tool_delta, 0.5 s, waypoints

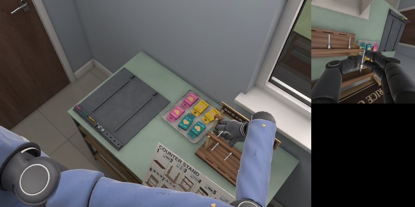R 251 1323 659, -38 85 36, -68 -53 51, 4, tips 0 -13 177, 15 13 178, -15 14 178. Base. Camera 1620, -4 85 53, 100 4 0

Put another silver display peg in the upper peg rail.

R490501500500499499496t500507497i500495498m500494498
